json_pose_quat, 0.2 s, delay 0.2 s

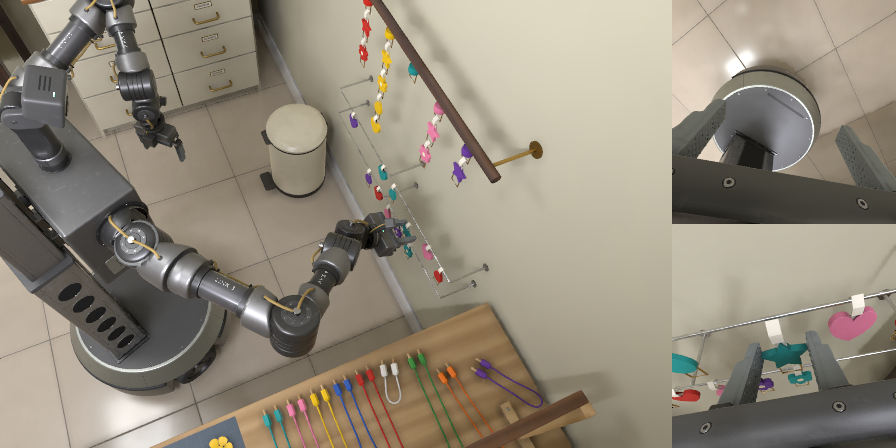R 617 -596 813, 82 -33 -47, -37 -93 0, 43. L 330 120 745, 0 0 -100, 39 -92 0, 110. Base. Camera -25 -883 2085, 36 30 -88, 70 -71 4
{"right": {"position": [0.617, -0.596, 0.813], "rotation": [0.099, 0.842, -0.162, 0.505], "gripper": 0.043}, "left": {"position": [0.330, 0.120, 0.745], "rotation": [0.000, -0.980, -0.199, 0.001], "gripper": 0.110}, "base": [0.000, 0.000, 0.000]}

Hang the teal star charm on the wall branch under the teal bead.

{"right": {"position": [0.623, -0.557, 0.895], "rotation": [0.099, 0.842, -0.162, 0.506]}, "left": {"position": [0.330, 0.121, 0.745]}, "base": [0.000, 0.000, 0.001]}
